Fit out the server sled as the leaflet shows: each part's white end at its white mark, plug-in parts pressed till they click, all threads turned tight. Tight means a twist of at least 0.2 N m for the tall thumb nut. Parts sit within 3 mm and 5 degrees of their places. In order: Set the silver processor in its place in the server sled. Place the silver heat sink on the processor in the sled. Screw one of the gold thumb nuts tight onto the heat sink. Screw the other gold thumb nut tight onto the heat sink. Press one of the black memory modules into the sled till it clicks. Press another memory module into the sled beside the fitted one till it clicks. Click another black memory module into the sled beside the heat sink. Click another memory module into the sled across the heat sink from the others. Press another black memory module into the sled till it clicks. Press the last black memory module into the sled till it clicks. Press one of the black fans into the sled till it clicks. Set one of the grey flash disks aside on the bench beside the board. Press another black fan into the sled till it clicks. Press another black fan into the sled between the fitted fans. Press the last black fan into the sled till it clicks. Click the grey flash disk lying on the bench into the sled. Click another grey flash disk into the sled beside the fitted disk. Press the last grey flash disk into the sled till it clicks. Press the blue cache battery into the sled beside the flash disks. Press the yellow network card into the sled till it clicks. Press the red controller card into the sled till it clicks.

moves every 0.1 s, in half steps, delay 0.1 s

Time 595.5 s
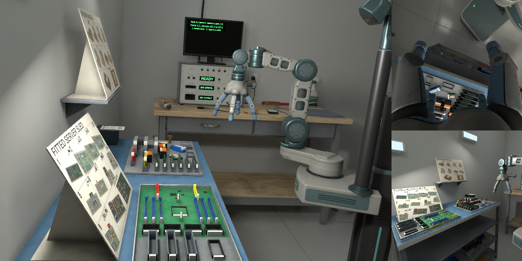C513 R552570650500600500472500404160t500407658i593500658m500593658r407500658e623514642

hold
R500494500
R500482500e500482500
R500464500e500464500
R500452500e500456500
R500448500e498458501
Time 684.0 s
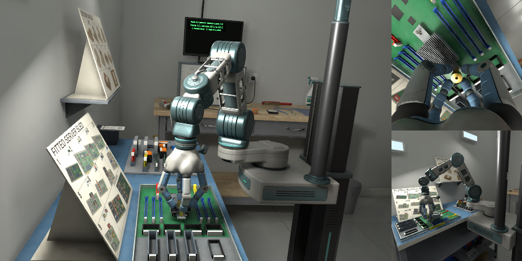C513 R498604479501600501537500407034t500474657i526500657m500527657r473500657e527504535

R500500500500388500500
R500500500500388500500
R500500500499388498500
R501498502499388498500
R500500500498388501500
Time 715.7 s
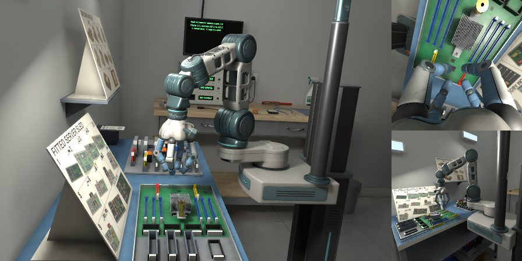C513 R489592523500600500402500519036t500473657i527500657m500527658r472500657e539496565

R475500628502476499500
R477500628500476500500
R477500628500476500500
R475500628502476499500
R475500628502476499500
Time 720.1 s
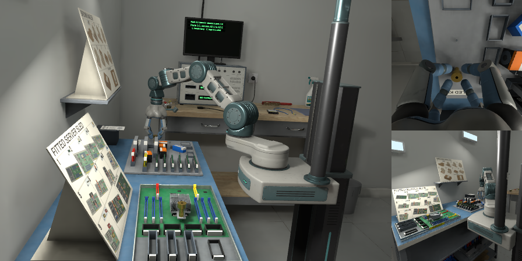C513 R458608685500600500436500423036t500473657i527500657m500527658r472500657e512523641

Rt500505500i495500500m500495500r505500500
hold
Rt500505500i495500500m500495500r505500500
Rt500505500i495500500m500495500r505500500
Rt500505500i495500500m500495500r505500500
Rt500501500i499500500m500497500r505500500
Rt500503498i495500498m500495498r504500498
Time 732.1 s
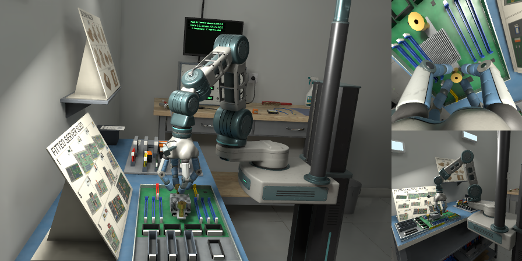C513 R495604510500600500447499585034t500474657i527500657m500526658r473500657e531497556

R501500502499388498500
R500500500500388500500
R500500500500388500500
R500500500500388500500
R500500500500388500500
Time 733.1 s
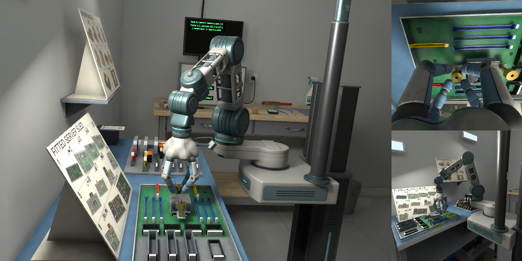C513 R495604510500600500452501412034t500474657i526500657m500526658r473500657e528499559

R500500500500388500500
R500500500500388500500m500501500
R500500500500388500500
R501500502500388500500
R500500500500388500500
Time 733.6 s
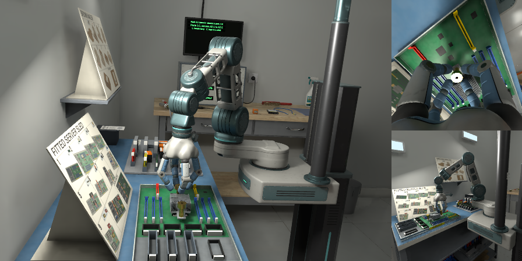C513 R495604510500600500552500414034t500474657i526500657m500526657r473500657e527499560

R500500500500388500500
R502500499500388500500
R500500500500390500500
R500500500500388500500
R500500500500388500500
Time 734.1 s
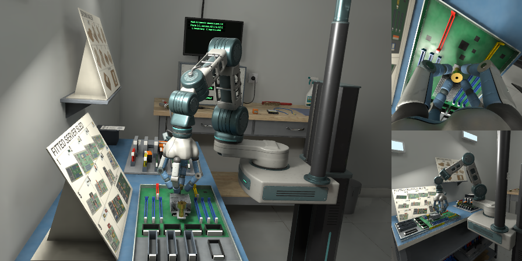C513 R495604510500600500600500501034t500474657i526500657m500527657r474500657e527500561

R501500502500388500500
R500500500500392500500
R500500500500426500500
R500500500500468500500
hold
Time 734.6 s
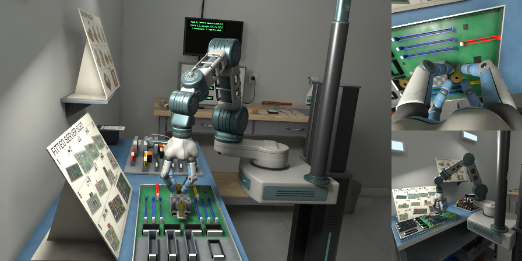C513 R495604510500600500572500569034t500474657i526500657m500527657r474500657e527500562

hold
R500500500500506500500t500503500i497500500m500497500r503500500
R500500500500512500500t500504500i495500500m500495500r504500500
R500500500500522500500t500505500r505500500
R500500500500536500500t500505500i495500500m500495500r505500500
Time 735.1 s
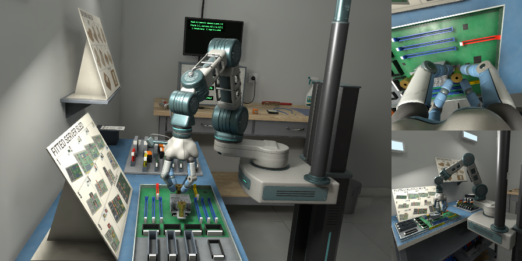C513 R495604510500600500578500563026t500478657i523500657m500523657r477500657e527500562

R500500500500558500500t500505500i495500500m500495500r505500500
R500500500500578500500t500505500i495500500m500495500r505500500
R500500500500596500500t500502499i497500499m500497499r503500499e499502502
R500500500500608500500t500507496i489500494m500489494r511500494
R500502500500614500500t500512493i481500489m500481489r518500490
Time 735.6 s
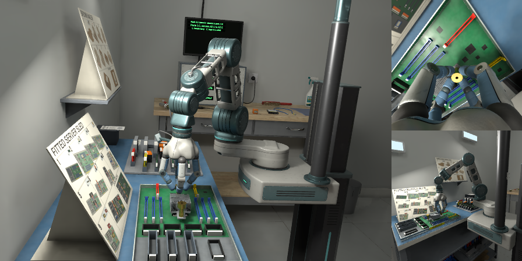C513 R495604510500600500600500492020t500481657i520500658m500520658r480500658e527500562

R500500500500614500500t500514492i479500488m500479488r521500488
R500498500500614500500t500513493i480500489r519500489
R500498500500616500500
R500498500500616500500t500512494
R500498500500614500500
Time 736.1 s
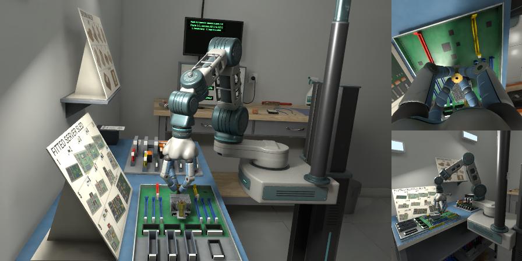C513 R495604510500600500541500409018t500482657i519500657m500519657r481500657e527499561

R500498500500614500500
R500498500502616499500
R500498500500616500500
R500498500501616502500
R500498500501614502500
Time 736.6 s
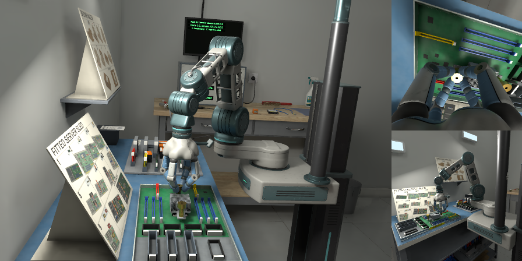C513 R495604510500600500440500420018t500482657i519500657m500519657r481500657e528499559

R500498500500614500500
R500498500500616500500
R500498500500616500500e499500498
R500498500500614500500
R498498501500614500500
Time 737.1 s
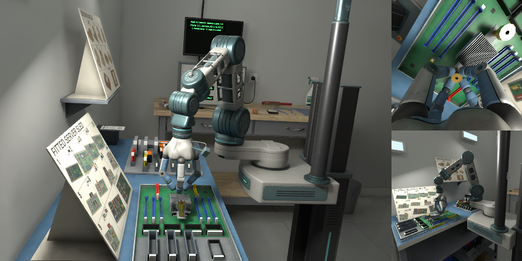C513 R495604510500600500400500503018t500482657i519500657m500519657r481500657e529498558

R500498500500616500500
R500498500500616500500
R498498501500614500500
R500498500501614502500
R500498500501616502500
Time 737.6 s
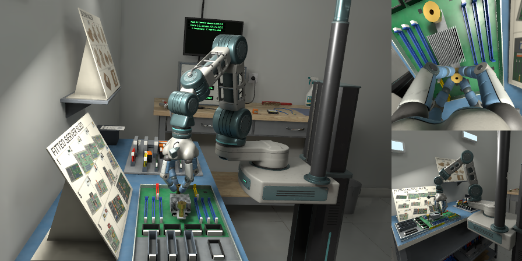C513 R495604510500600500464500593018t500482657i519500657m500519657r481500657e531497556

R500498500500616500500
R500496500500616500500
R500496500501606502500
R500498500501566502500
R500498500500526500500
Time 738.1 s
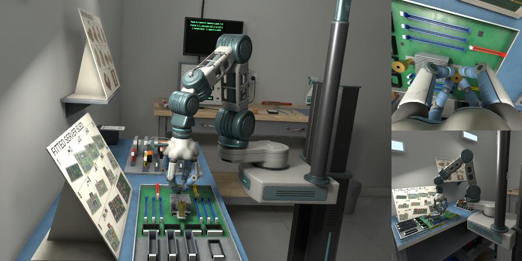C513 R495604510500600500553500585018t500482657i519500657m500519657r481500657e534497553

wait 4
R501496502
hold
hold
R501496502500498500500t500506497i490500495m500490495r510500495
R501496502500492500500t500501500i499500500m500501500r499500500
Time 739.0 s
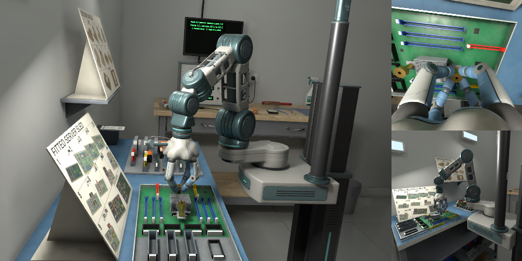C513 R495604510500600500555500584018t500482657i519500657m500519657r481500657e534497553

R501496502500474500500t500498500i502500500m500502500r498500500
R501496502500452500500t500496500i504500500m500504500r496500500
R501498502500424500500t500494500i506500500m500505500r495500500e489502514
R500500500500400500500t500494500i506500500m500505500r495500500
R500500500499390498500t500497500i504500500
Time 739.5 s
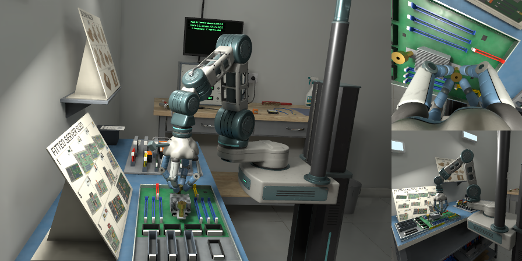C513 R495604510500600500513500599030t500475657i524500657m500524657r476500657e532497555

R502500499499388498500
R500500500500388500500
R498500501500388500500
R500500500500388500500
R500500500500388500500
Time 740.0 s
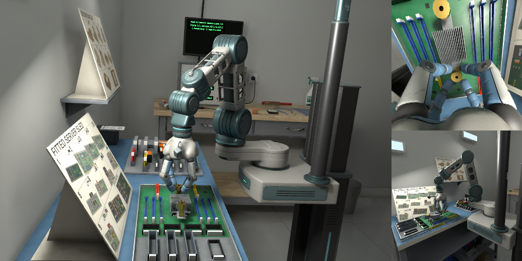C513 R495604510500600500428500569034t500473657i527500657m500526657r473500657e531497557

R501500502499388498500
R500500500499388498500
R500500500500388500500
R500500500500388500500
R500500500500388500500
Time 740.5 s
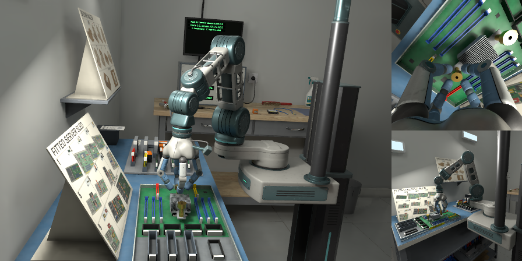C513 R495604510500600500407500463034t500473657i527500657m500526657r473500657e529498559

R500500500500388500500
R500498500500388500500
R500498500500388500500
R500500500500390500500
R500500500500388500500
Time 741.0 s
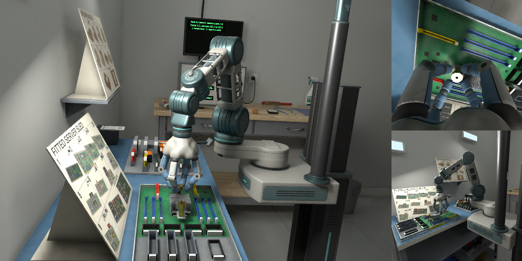C513 R495604510500600500485500401034t500473657i527500657m500526657r473500657e528499560

R500500500500388500500
R500500500500388500500
R500500500500388500500
R500500500500388500500
R500500500500388500500
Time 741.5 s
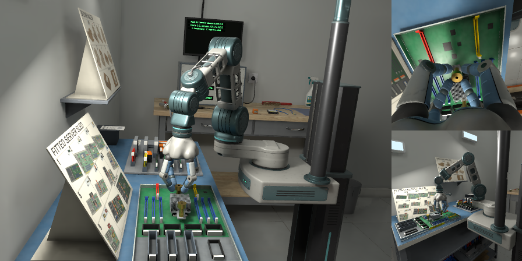C513 R495604510500600500578500437034t500473657i527500657m500526657r473500657e527500561

R500500500500388500500
R500500500500388500500
R501500502500388500500
R501500502500388500500
R500500500500396500500
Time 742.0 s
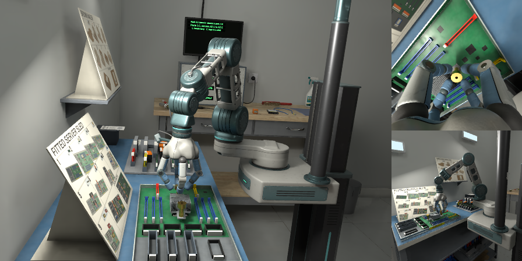C513 R495604510500600500593500536034t500473657i527500657m500526657r473500657e527500562

R500500500500434500500
R500500500500476500500
hold
hold
hold
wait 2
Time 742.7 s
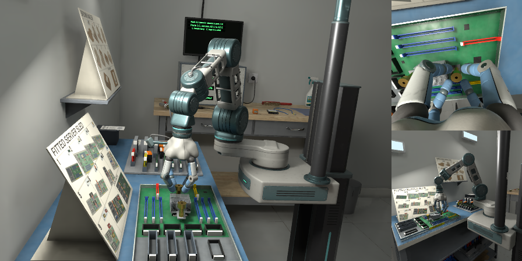C513 R495604510500600501572499569034t500473657i527500657m500526657r473500657e527500562

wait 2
R500500500500504500500t500504500i495500500m500496500r504500500
R500500500500510500500
R500500500500522500500t500504500m500496500r504500500
R500500500500536500500t500504500i495500500m500496500r504500500
R500500500500556500500t500504500i495500500m500496500r504500500
R500500500500578500500t500499500i495500500m500496500r504500500
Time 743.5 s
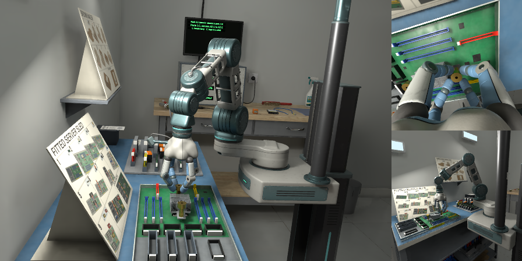C513 R495604510500600500585499552024t500479657i521500658m500521657r478500657e527500562

R500500500500596500500t500501500i499500500m500499500r501500500e499502502
R500500500500608500500t500506497i492500495m500492496r508500496
R500500500501614502500t500511495i484500491m500485492r516500492
R500500500501616502500t500514493i479500488m500480488r521500488
R500498500500616500500i480500489m500481489r520500489
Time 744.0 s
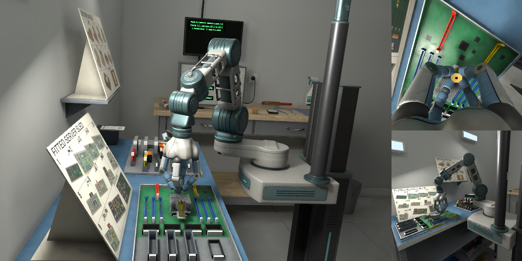C513 R495604510500600500592500461019t500481657i518500657m500519657r481500657e527500561

R500498500500614500500t500512494m500481490
R500498500500614500500
R500498500500616500500
R498498501500616500500
R500498500500614500500
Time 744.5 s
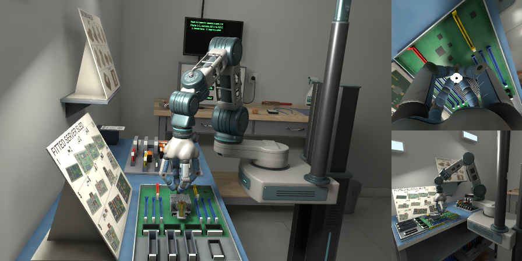C513 R495604510500600500511500401018t500481656i518500657m500519656r481500657e527499560

R501498502500614500500
R499498502500616500500
R501498502500616500500
R501498502500616500500
R501498502500616500500e502500499
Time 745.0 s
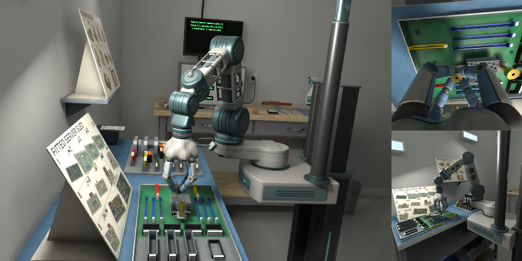C513 R495604510500600500425500434018t500481656i518500657m500519656r481500657e528498559

R501498502500614500500
R501498502500614500500
R501498502502616499500
R501498502500616500500
R501498502500614500500
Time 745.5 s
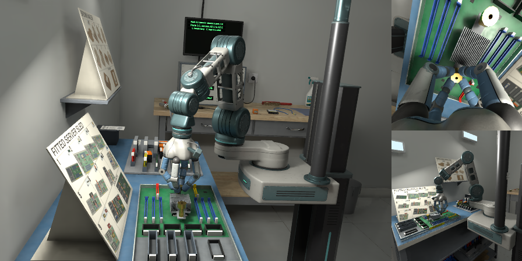C513 R495604510500600501410500544018t500481656i518500657m500519656r481500657e530498557

R501498502500614500500
R501498502501616502500
R501496502501616502500
R501496502500614500500
R501498502500614500500e507498494
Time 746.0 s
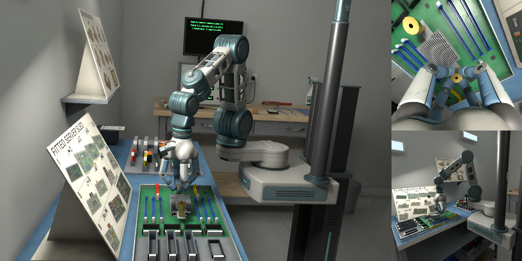C513 R495604510500600500495500600018t500481656i518500657m500519656r481500657e532497555

R501498502500608500500i481501490r519501489
R500496500500568500500
hold
R500496500500504500500t500510495i484501492m500484492r516501491
Rt500508497i487501494m500487494r513501494
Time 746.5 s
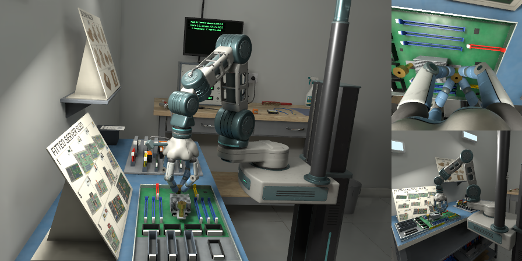C513 R495604510500600500554500584018t500481656i518500657m500519656r481500657e533497554

Ri487501494r514501493
Rt500508496i487501494r514501493
Ri487501494r514501493
hold
R500494500
hold
Rt500509496i486501493m500486493r515501493
Rt500510495i484501491m500484491r517501491
Rt500512494i482501490m500481490r519501490
R501496502500498500500t500506497i491501495m500490495r510501495
R500496500500496500500t500499500i501500500m500501500r499500500
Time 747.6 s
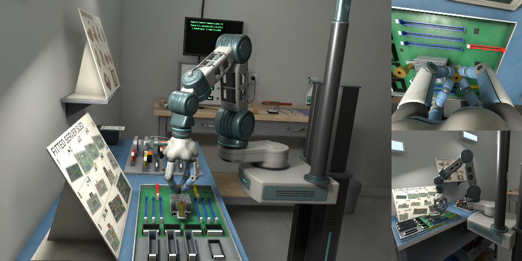C513 R495604510500600500554500584019t500481656i518500657m500519657r480500657e533497554

R500494500500484500500t500498500i503500500m500503500r498500500
R500496500500466500500t500496500i504500500m500504500r496500500
R501498502500440500500t500495500i504500500m500504500r496500500
R501500502500412500500t500497500i504500500
R502500501500394500500t500498500i504500500m500503500r497500500
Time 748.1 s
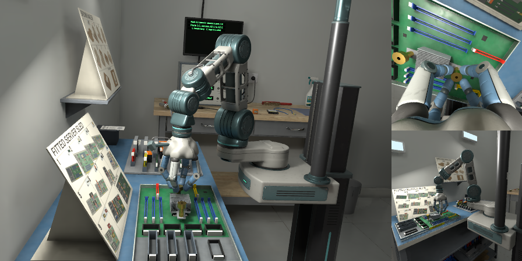C513 R495604510500600500513500599030t500475657i524500657m500524657r476500657e533497555

R501500502500388500500t500498501
R500500500500388500500
R500500500499388498500m500501500
R500500500499388498500
R500500500500388500500
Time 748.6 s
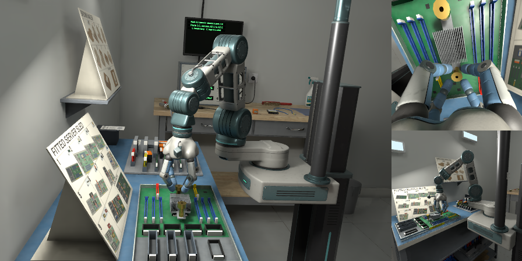C513 R495604510500600500421500561034t500474658i526500657m500526657r474500657e530497557

R500500500500388500500
R501500502500388500500
R501500502500388500500
R500500500500388500500
R499500498500388500500
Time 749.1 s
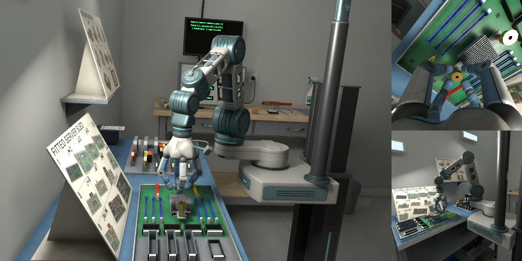C513 R495604510500600500407500463034t500474658i526500657m500526657r474500657e529498559

R500500500499388498500
R500500500499388498500
R500500500500388500500
R500500500500388500500
R500500500500388500500
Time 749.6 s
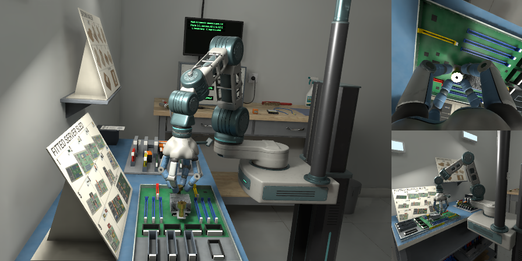C513 R495604510500600500475500403034t500474658i526500657m500526657r474500657e528499560

R500500500500388500500
R500498500500388500500
R500498500500388500500
R501500502500388500500
R500500500500388500500
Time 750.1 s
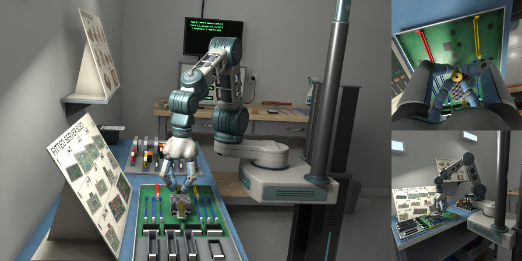C513 R495604510500600500578500437034t500474658i526500657m500526657r474500657e527499561

R500500500500388500500
R500500500500388500500
R500500500500388500500
R500500500500388500500
R500500500500388500500
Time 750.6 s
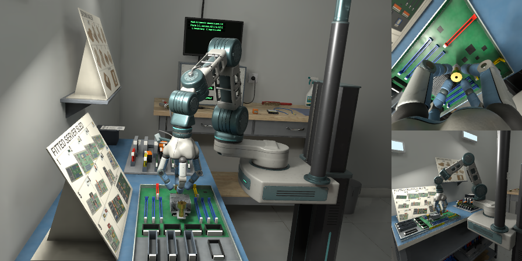C513 R495604510500600501593500536034t500474658i526500657m500526657r474500657e527500562

R500500500500414500500
R500500500499458498500
hold
hold
hold
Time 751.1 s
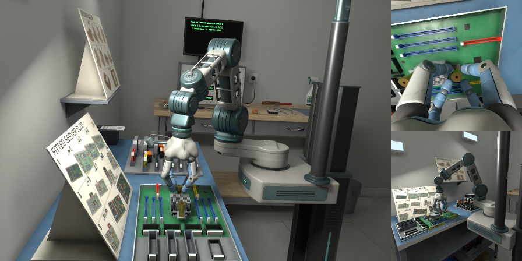C513 R495604510501600501572499569034t500474658i526500657m500526657r474500657e526500562

hold
hold
R501502502
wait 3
R500500500500504500500t500505500i496500500m500496500r504500500
R500500500500510500500
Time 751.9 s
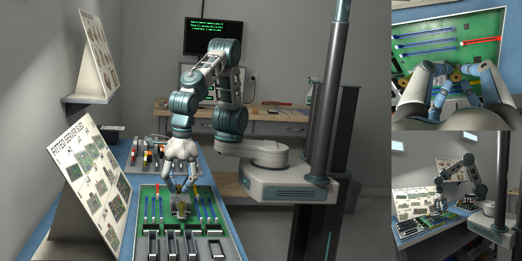C513 R495604510501600501573499568032t500475658i526500657m500526657r474500657e526500562

R500500500501522502500t500505500i496500500m500496500r504500500
R500500500501534502500t500503500i496500500m500496500r504500500
R500500500500556500500t500500499i496500500m500496500r504500500
R500500500500578500500t500500499i496500500m500496500r504500500e497506505
R500500500500596500500i495500500m500495500r499500500
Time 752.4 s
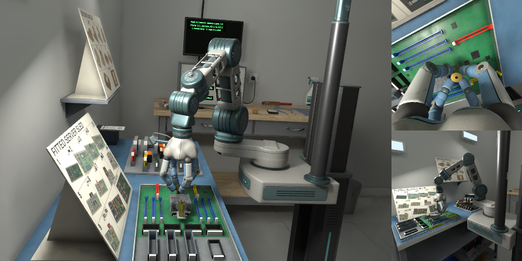C513 R495604510500600501592499539023t500478657i521500657m500521657r479500658e527500561

R501498502498608501500t500503499i496500498m500496498r504500498
R500500500500614500500t500509497i489500494m500489494r513500494
R498500499500616500500t500513494i482500489m500481489r521500489
R498498501500616500500t500513494i481500489m500480489r521500489
R498498501500614500500
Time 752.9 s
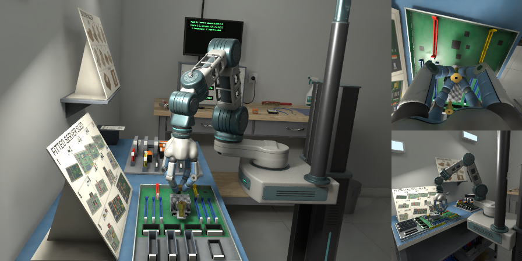C513 R495604510500600500575500434019t500481656i518500656m500518657r480500657e527500562

R498498501500614500500
R498498501501616502500
R498498501502616499500
R498498501500616500500
R499498502500616500500
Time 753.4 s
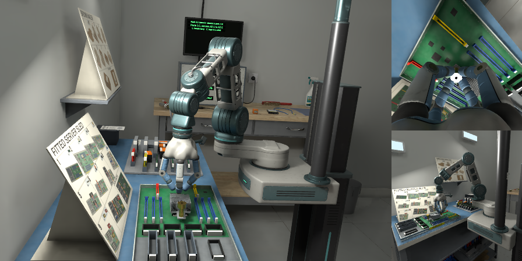C513 R495604510500600500479500402019t500481656i518500657m500518657r480500657e527499560

R499498502500616500500
R499498502500616500500
R499498502500616500500
R501498502500614500500
R501498502500614500500
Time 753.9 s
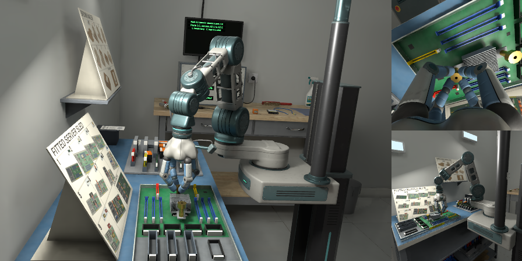C513 R495604510500600500404500471019t500481656i518500656m500518657r480500657e528498559

R501498504502616499500
R501498504502616499500
R501498504500614500500
R501496504500614500500
R501496502500616500500
